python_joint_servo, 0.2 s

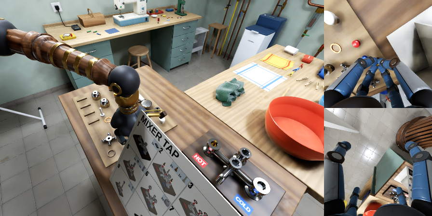R joints -37 103 81 117 74 91 8, 557 -415 323, 0 0 -100, 0 100 0, 195, tips 0 -110 179, 109 0 179, 0 109 179, -109 0 179. L joints 80 79 -105 127 -108 85 -17, 496 384 43, 0 0 -100, 41 -91 0, 5, tips 0 11 180, 12 0 180, 0 -14 180, -13 0 180. Torso joints 358. Base. Camera 439 43 569, 32 62 -71, 91 -41 4
right.servo_j([-0.639, 1.806, 1.420, 2.041, 1.295, 1.595, 0.147])
right.gripper.move(0.195)
right.move_thumb(0.000, -0.110, 0.179)
right.move_index(0.109, 0.000, 0.179)
right.move_middle(0.000, 0.109, 0.179)
right.move_ring(-0.109, 0.000, 0.179)
left.servo_j([1.404, 1.373, -1.834, 2.216, -1.893, 1.484, -0.293])
left.gripper.move(0.005)
left.move_thumb(0.000, 0.011, 0.180)
left.move_index(0.012, 0.000, 0.180)
left.move_middle(0.000, -0.014, 0.180)
left.move_ring(-0.013, 0.000, 0.180)
torso.move(0.358)
base.move(0.000, 0.000, 0.000)

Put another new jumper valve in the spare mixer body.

left.servo_j([1.404, 1.382, -1.819, 2.222, -1.876, 1.491, -0.284])
left.gripper.move(0.000)
left.move_thumb(0.000, 0.007, 0.177)
left.move_index(0.003, 0.000, 0.175)
left.move_middle(0.000, -0.006, 0.175)
left.move_ring(-0.005, 0.000, 0.175)
